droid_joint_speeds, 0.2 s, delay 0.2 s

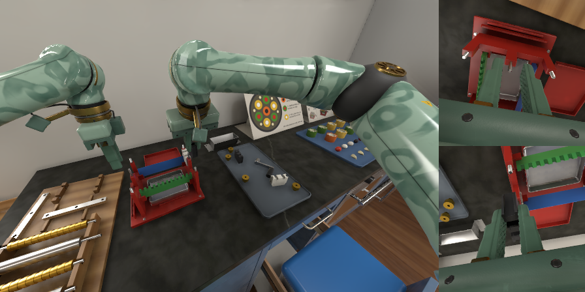R joints 120 18 -90 94 126 -103 93, 519 -18 1116, 31 8 -95, -27 96 0, 16. L joints 109 35 -81 88 150 -134 31, 517 184 1097, -4 0 -100, 97 26 -4, 22. Torso joints 295. Base. Head -12 34. Camera 169 -18 1348, 81 -18 -56, -21 -98 0

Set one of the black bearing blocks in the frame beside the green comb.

[-0.05, 0.02, -0.03, 0.06, -0.08, 0.05, 0.02, 1.00, 0.00, 0.00, 0.00, 0.00, 0.00, 0.00, 0.00, 0.80, 0.000, 0.000, 0.000, 0.00, 0.00, 0.00]
